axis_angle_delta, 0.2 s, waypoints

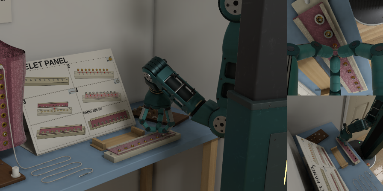R 328 123 795, 0 0 -100, -83 56 0, 10, tips 0 -13 137, 12 7 137, -11 7 137. Base. Camera -1028 729 1391, 88 -36 -30, -37 -93 3

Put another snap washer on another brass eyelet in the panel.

position: 0.0 0.0 -0.2; rotation: 0.51 0.84 -0.19 0.2; gripper: 0.0; thumb: 0.0 0.6 -0.4; index: -0.8 -0.5 -0.7; middle: 0.8 -0.5 -0.7
base: 0.0 0.0 0.0
